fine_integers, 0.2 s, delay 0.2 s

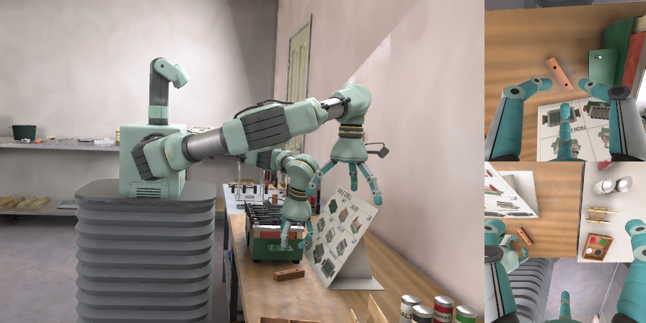R 545 -302 310, 0 0 -100, -50 -87 0, 142, tips 0 -97 137, 84 49 137, -84 48 137. L 448 -93 116, -8 16 -98, -42 89 18, 48, tips 0 32 146, 27 -16 146, -28 -16 146. Base. Camera 205 -1334 517, 7 99 -12, 100 -6 4
54459,-30201,30979,30362,-8042,60,14210,0,-9714,13692,8434,4867,13708,-8388,4847,13698,44814,-9348,11637,6740,-30130,-2685,4768,0,3207,14646,2713,-1565,14616,-2762,-1641,14627,0,0,0

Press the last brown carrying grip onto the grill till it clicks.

54493,-30083,30997,30357,-8042,54,14210,0,-9706,13698,8409,4842,13727,-8389,4799,13690,44823,-9737,8793,6803,-30170,-2602,4781,0,3216,14644,2719,-1578,14610,-2777,-1638,14621,10,3,-3
